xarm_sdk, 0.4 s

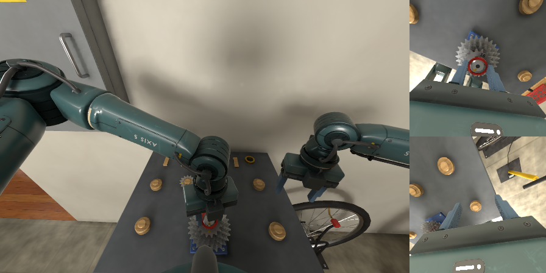R 353 -255 117, 0 1 -100, -29 -96 -1, 75. L 295 -12 97, -1 0 -100, 23 -97 0, 43. Base. Head 0 35. Camera 117 0 480, 81 0 -58, 0 -100 0
right.set_servo_cartesian([352.6, -254.6, 116.6, -179.6, 0.3, -17.0])
right.set_gripper_position(578)
left.set_servo_cartesian([294.9, -11.9, 97.4, 180.0, 0.6, 13.4])
left.set_gripper_position(329)
base.move(0.0, 0.0, 0.0)
head.move(0.0, 35.5)

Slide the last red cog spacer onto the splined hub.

left.set_servo_cartesian([294.8, -12.2, 83.9, 180.0, 0.6, 13.5])
left.set_gripper_position(220)
base.move(-0.1, 0.2, 0.0)
head.move(-0.1, 35.5)
